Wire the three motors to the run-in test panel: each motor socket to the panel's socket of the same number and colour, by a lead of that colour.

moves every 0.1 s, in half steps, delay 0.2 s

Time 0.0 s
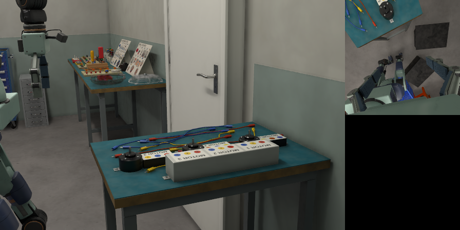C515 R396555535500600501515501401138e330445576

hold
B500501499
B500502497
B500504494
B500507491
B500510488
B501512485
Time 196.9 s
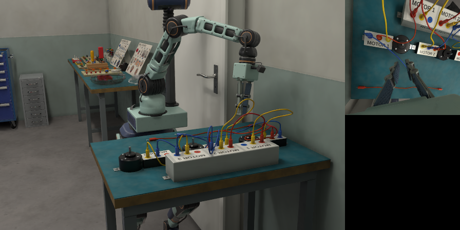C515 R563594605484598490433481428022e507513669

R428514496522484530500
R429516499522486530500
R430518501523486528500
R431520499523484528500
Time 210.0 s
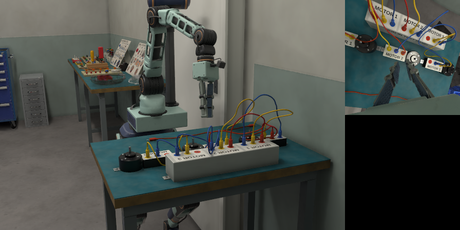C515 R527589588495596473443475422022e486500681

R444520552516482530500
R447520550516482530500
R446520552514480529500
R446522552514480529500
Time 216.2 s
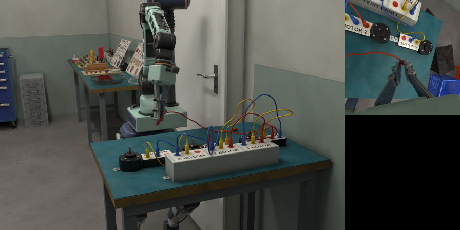C515 R486591586492595470435472430011e476497690

R508510454484520472500
R510512455486520472500
R512516455486520472500
R511522457484520472500
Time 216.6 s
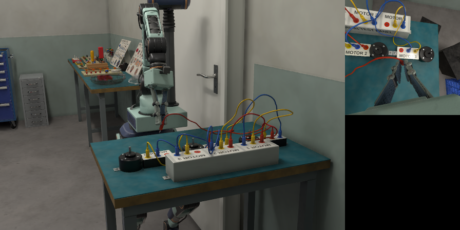C515 R488593574507591459418482446011e474498685

R509530463484520472500
R510536468485520474500
R508540475488516477500
R505540483491512482500
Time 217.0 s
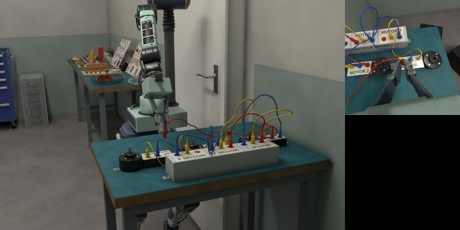C515 R490599566517583447408494462011e472500681

R501530490495508490500
R502518494497504495500
R503508499
R500504500
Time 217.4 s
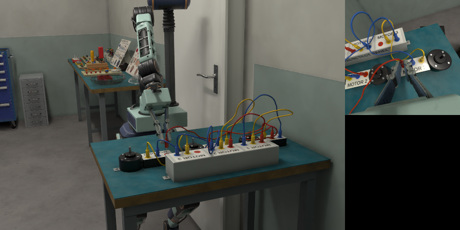C515 R491606563521579442405501468011e468501677

hold
hold
hold
R499502502497500501500
R499508502
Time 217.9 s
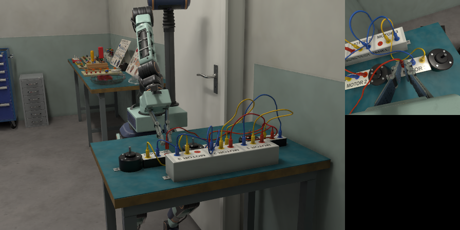C515 R491606563521579442405501468011e468502676

R502512501
R502516501
R500516500
R500518500
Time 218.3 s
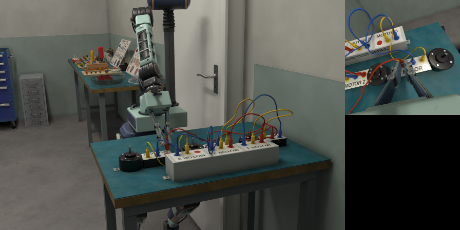C515 R491609563520578441405500468011e468502676

R499524502503500499500
R499530502
R499532502504500499500
R499534502
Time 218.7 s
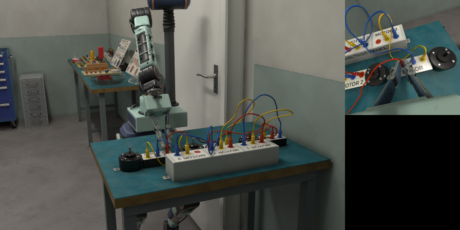C515 R491611563521577440405501468011e466503674

R499532504
R498528506
hold
hold
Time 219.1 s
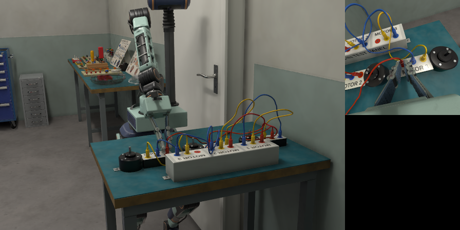C515 R491612563521577439405501468011e465503673

R499526504
R499514502508500500500
R499500502
R499498502
hold
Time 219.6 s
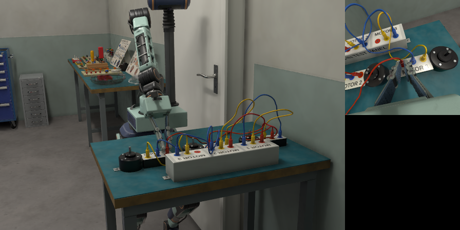C515 R491612563521577440405501468011e465503673

hold
R499498502502500501511
hold
hold
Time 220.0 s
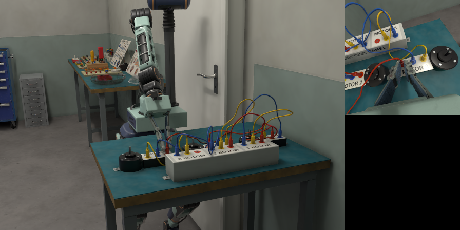C515 R491612563521579442405501468011e467503673

hold
R501492504
R501478509503500499500
R505460518509502499500
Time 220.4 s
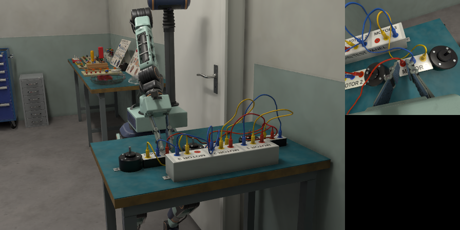C515 R491611563520579442405501468022e467503674

R511444531518508497500
R524436543524512497500
R534444552533514496500
R543460555537516495500
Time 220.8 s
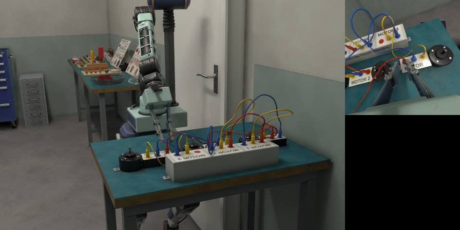C515 R492603567520582447405505471022e471500680

R553474558537516497500
R561484561537516497500
R563494559537516495500
R564504556537516495500
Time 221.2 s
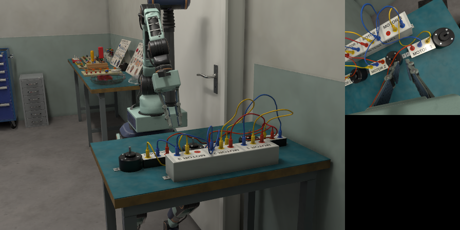C515 R503593581518594470402514485022e478498684

R564508556537514495500
R566512556536514492500
R565512554536516492500
R565516554537516495500
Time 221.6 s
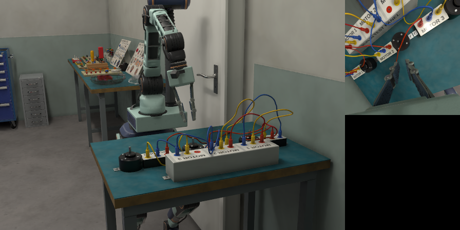C515 R515593592518598492402518500022e481500680

R565518554537514495500
R563520553535514494500
R561522553535516494500
R562528555537516495500
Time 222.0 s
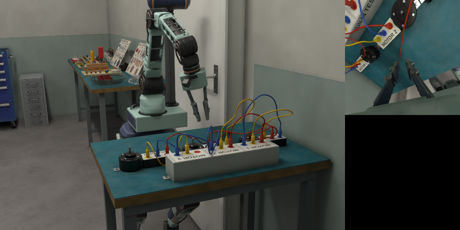C515 R530596604523596516403520516022e485504673

R559530554535514494500
R555532551533514494500
R550534547533514494500
R541532538529512494500
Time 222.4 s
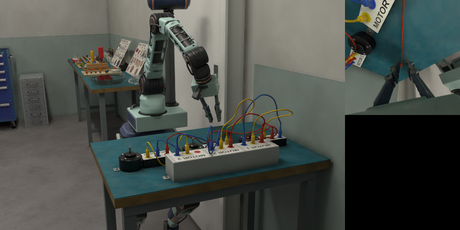C515 R543602616529588538407517532022e489509666

R527522527520508496500
R514512515509506499500
R505506506
hold
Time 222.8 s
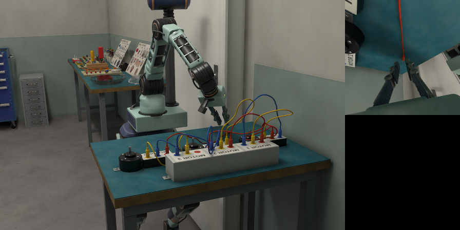C515 R552608624536577552411512543022e492514659

R500500500501500498500
hold
hold
R501504504504502499500
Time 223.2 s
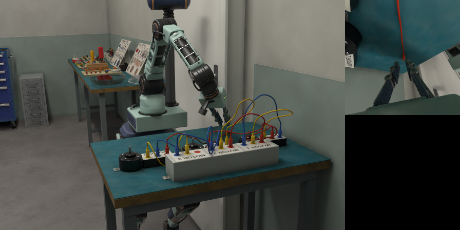C515 R552609625537577553411512545022e492514659

R503510509511506499500
R505520516517512499500
R510528522524516497500
R511534524526516496500
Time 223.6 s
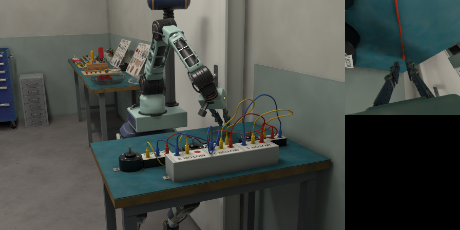C515 R553610626539573556413510548022e492516657

R509538524526516496500
R509534519520514496500
R508530513513510498500
R505522510507504498500
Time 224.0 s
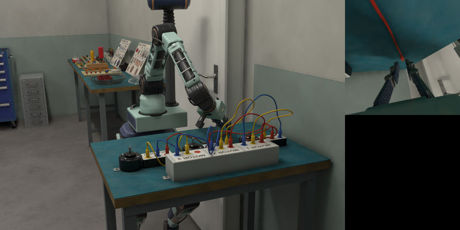C515 R555617631547562563419502558022e491521652

R503512505
R502504501
R500502500
R500500500500500500478
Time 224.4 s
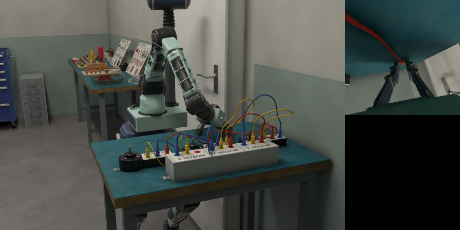C515 R556621633551557565421500562022e491524649

hold
hold
hold
hold
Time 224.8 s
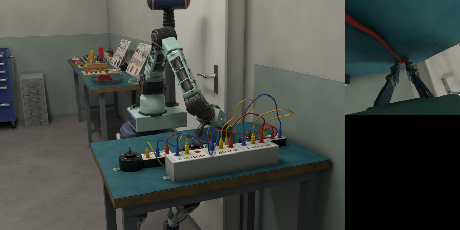C515 R556621633551557565421500562013e491524649

hold
hold
hold
R499488496496500501500
R496472492491498501500
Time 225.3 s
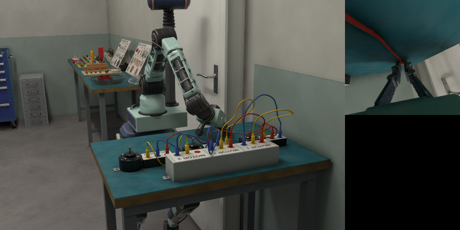C515 R556621633551557565421500562012e491524649

R493450487484492505500
R492432479475488505500
R488422471470486508500
R485422468469486507500
